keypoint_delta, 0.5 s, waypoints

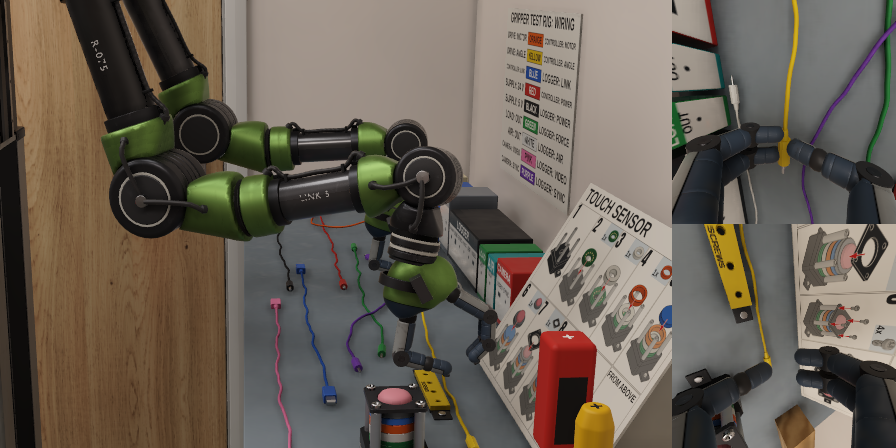R 160 445 1111, 48 87 -11, 88 -48 6, 21, tips 0 -20 129, 12 18 131, -12 19 130. L 142 486 1636, 38 92 -4, -92 38 6, 4, tips 0 11 126, 12 -9 130, -12 -10 130. Base. Camera 527, 0 23 97, 100 -1 0

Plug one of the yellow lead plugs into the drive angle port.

R500501499496502501504498501t500500501i500500500m500500500 L496495523509497504501500508t500491494i500508496m500508496 B500500500
